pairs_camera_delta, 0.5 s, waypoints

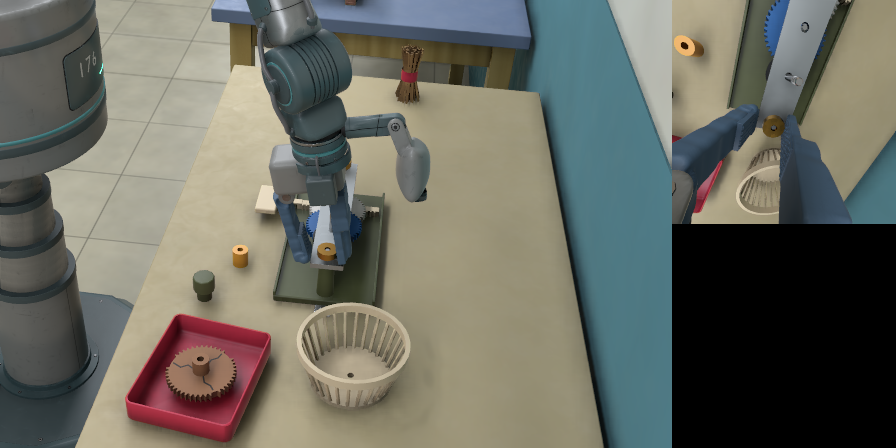R 2 32 1104, 14 80 59, 99 -7 -13, 33. Camera 771, 5 -80 -60

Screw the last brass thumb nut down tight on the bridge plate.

position x=+1 y=-2 z=+1 rotation rx=+0.4 ry=-6.5 rz=-5.2 grip=+2
